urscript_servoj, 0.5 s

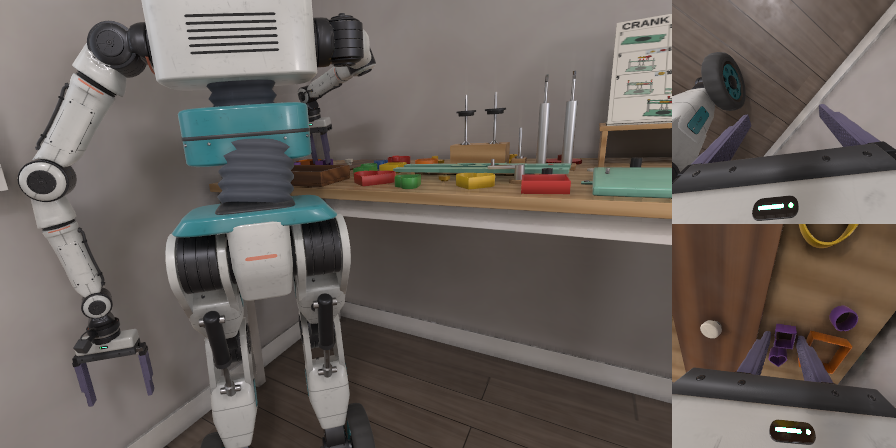R joints 93 25 -110 59 -91 71 -104, 640 -259 848, 17 -15 -97, 66 75 0, 49. L joints -6 40 -77 49 12 -9 69, 41 401 361, 0 0 -100, 0 100 0, 128. Torso joints 344. Base. Camera -868 -26 988, 95 -17 -26, -20 -98 -7
servoj([1.6146, 0.4408, -1.9238, 1.0267, -1.5862, 1.2458, -1.8072]) # right
rq_move(157) # right
servoj([-0.1094, 0.6934, -1.3519, 0.8510, 0.2036, -0.1541, 1.2031]) # left
rq_move(0) # left
set_torso([0.344])
set_base([0.000, 0.000, 0.0000])

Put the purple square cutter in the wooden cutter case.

servoj([1.6382, 0.4478, -1.9169, 1.0402, -1.5798, 1.2692, -1.8082]) # right
rq_move(195) # right
servoj([-0.1099, 0.6930, -1.3510, 0.8504, 0.2028, -0.1535, 1.2031]) # left
set_base([0.000, 0.000, -0.0001])
